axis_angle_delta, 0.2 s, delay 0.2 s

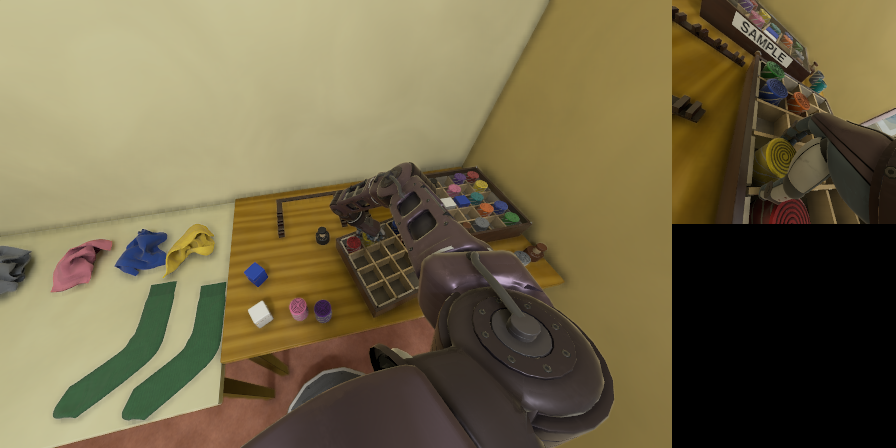R 458 -386 886, 0 0 -100, -60 -80 0, 57, tips 12 3 105, 19 70 106, 5 75 106, -8 34 56, -18 33 50. Base. Camera 117 -41 1546, 53 -32 -78, -52 -85 0

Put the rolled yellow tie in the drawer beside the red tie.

position: -0.1 -0.2 2.6; rotation: -0.16 0.63 -0.76 0.1; gripper: 5.9; thumb: 0.0 0.1 -0.1; index: 0.1 0.7 0.0; middle: 0.0 0.0 0.0; ring: 0.0 0.0 -0.1; little: 0.0 0.0 0.0
base: 0.0 0.0 0.0
